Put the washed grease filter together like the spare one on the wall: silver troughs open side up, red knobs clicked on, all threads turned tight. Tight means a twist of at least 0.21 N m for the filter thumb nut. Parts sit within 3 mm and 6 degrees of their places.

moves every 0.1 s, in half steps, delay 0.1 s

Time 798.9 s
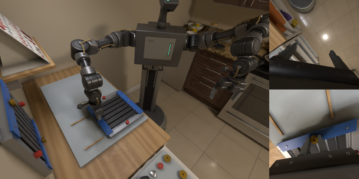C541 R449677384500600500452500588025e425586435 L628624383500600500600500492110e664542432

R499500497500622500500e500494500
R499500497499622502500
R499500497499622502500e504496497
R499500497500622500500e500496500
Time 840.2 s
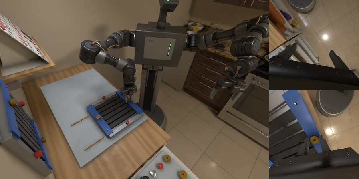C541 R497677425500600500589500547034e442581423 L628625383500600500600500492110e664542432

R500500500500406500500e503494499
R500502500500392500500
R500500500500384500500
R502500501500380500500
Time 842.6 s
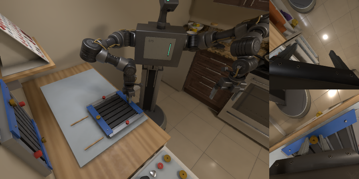C541 R497677425500600500548500412034e444579423 L628625383500600500600500492110e664542432

R500500500500402500500
R500500500500426500486
R500500500502458501500
hold
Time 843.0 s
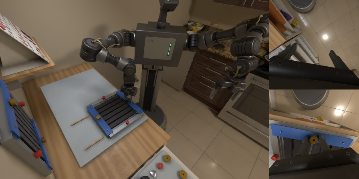C541 R497677425500600500593500463034e444578423 L628624383500600500600500492110e664541432

hold
R500500500500506500500
R500500500500532500500
R500500500500564500490
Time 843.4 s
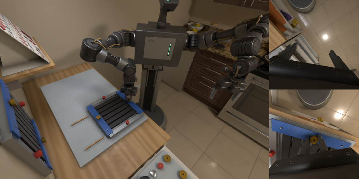C541 R497677425500600500595500470027e444578423 L628624383500600500600500492110e664541432

R500500500500594500500e497498501
R500500500498610499500
R500500500500616500500
R501500498500620500500e500500500
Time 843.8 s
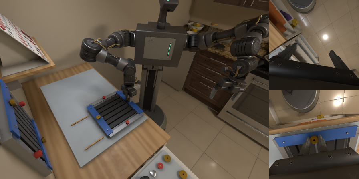C541 R497677425500600500563500422026e444579423 L628625383500600500600500492110e664542432

R501500498500618500500
R501500498500620500500
R501500498500620500500
R501500498500620500500e500498500
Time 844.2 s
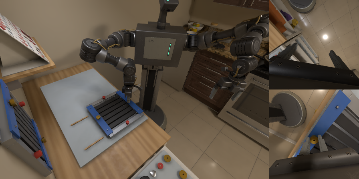C541 R497677425500600500485500401026e443579423 L628624383500600500600500492110e664542432

R501500498500618500500
R501500498500618500500
R501500498500620500500
R501500498499618502500e504498497
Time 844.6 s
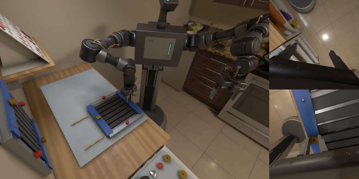C541 R497677425500600500417500445026e443580423 L628624383500600500600500492110e664542432

R501500498499618502500
R499500497499618502500
R499500497500620500500
R499500497500620500500e504496500
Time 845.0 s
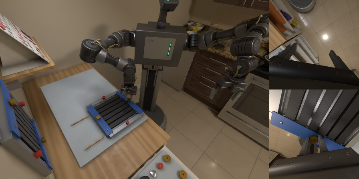C541 R497677425500600500403500524026e443580423 L628624383500600500600500492110e664541432

R499500497499618502500
R499500497499618502500
R499500497500618500500
R499500497500618500500
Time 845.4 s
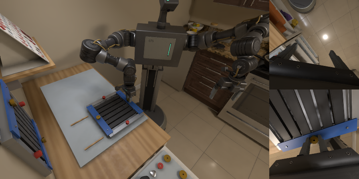C541 R497677425500600500453500588026e443580423 L628624383500600500600500492110e664542432

R499500497500618500500e500500500
R498500499500618500500
R498500499500620500500
R498500499500616500500
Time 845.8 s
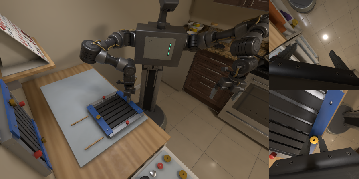C541 R497677425500600500533500594026e443581423 L628624383500600500600500492110e664541432

R498500499500598500500e500498500
R500500500500574500500
R500500500500542500500
hold
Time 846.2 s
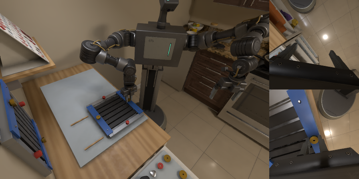C541 R497677425500600500583500556026e443581423 L628624383500600500600500492110e664541432

hold
hold
R500500500500500500510
R500500500500500500508
hold
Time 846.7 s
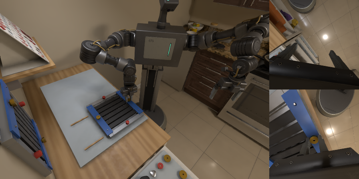C541 R497677425500600500589500545026e443581423 L628624383500600500600500492110e664541432

hold
hold
hold
R500500500500482500500
R500500500500452500500
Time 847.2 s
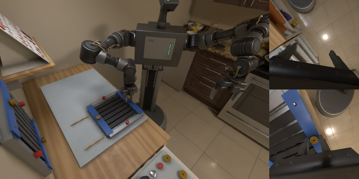C541 R497677425500600500589500546034e443581423 L628625383500600500600500492110e664541432

R500500500500420500500
R500498500500398500500e504496500
R500498500500386500500
R500500500500384500500
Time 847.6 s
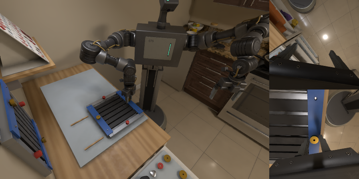C541 R497677425500600500557500582034e443582423 L628625383500600500600500492110e664542432

R499500502500382500500e500496500
R497500501500382500500
R500500500500380500500
R500500500500382500500e503494499
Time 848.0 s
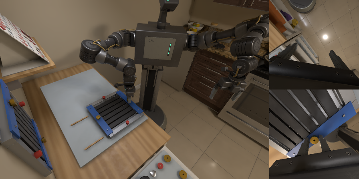C541 R497677425500600500468500595034e443581423 L628624383500600500600500492110e664541432

R500500500500382500500
R500500500500380500500
R500500500500382500500
R500500500498382499500e504496500
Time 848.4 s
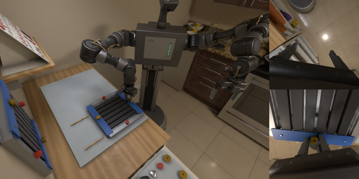C541 R497677425500600500409500541034e443580423 L628625383500600500600500492110e664541432

R500500500498382499500
R500500500500380500500
R500498500500380500500
R500500500500382500500e500496500
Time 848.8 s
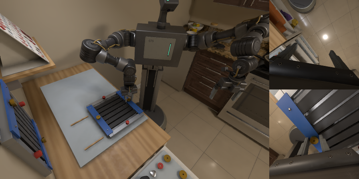C541 R497677425500600500408500460034e443580423 L628624383500600500600500492110e664542432

R499500502500382500500
R500500500500382500500
R500498500500382500500e500496500
R500500500500382500500
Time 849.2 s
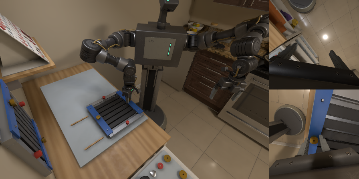C541 R497677425500600500467500406034e444580423 L628624383500600500600500492110e664542432

R500500500500380500500
R500500500500382500500e500496500
R500498500500382500500
R500500500500380500500
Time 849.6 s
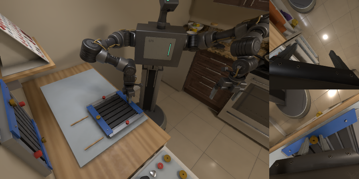C541 R497677424500600500548500412034e444579423 L628625383500600500600500492110e664542432

R499500502500392500500e497496501
R500500500500412500500
R500500500500442500486
R500500500500472500500
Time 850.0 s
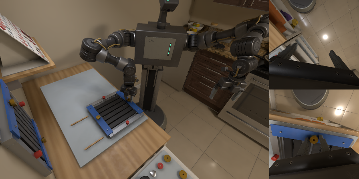C541 R497677425500600500593500463034e444578423 L628624383500600500600500492110e664541432

hold
hold
hold
hold
R500500500500518500500
